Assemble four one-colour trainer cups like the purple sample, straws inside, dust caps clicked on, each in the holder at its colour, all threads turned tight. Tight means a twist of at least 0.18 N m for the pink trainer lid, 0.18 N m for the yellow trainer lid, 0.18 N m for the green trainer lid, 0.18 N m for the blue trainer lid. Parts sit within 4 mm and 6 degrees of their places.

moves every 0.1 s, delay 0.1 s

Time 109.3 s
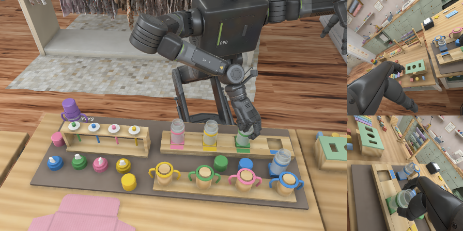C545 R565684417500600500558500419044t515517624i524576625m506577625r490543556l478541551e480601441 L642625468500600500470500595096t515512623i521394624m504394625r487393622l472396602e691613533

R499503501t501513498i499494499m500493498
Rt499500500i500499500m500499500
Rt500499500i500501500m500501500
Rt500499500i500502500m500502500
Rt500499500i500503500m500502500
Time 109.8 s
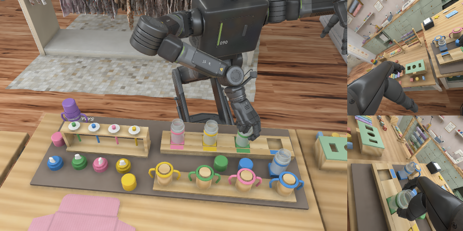C545 R565686417500600500558500419049t514514624i524578625m506579625r490543556l478541551e480602440 L642625468500600500470500595096t515512623i521394624m504394625r487393622l472396602e691613533

Rt500498500i500503500m500503500
Rt500494500i500506500m500506500r500498504l500500502
Rt500495500m500504500r500499503l500499503
Rt501497500r500498507l501498506
Rr500500504
Rr500500504l500500503
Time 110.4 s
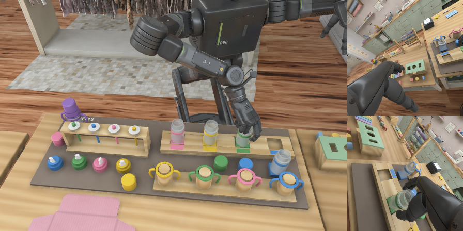C545 R565686417500600500558500419060t515509624i524584625m506584625r490541560l478540555e480602440 L642625468500600500470500595096t515512623i521394624m504394625r487393622l472396602e691613533

Rt500501500r500500502l500500502
Rr500500502
hold
Rr500499501l501500501
Rr500499501
R499492500
R499483500r500500501
R500467501
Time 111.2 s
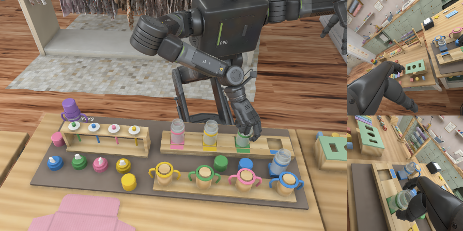C545 R565684417500600500558500419059t515510624i524584625m506584625r490540566l479539559e480600441 L642625468500600500470500595096t515512623i521394624m504394625r487393622l472396602e691613533

R500455501
R499447501e491474517
R499444501e490477517
R499443501e492479517
R499445501e494481516
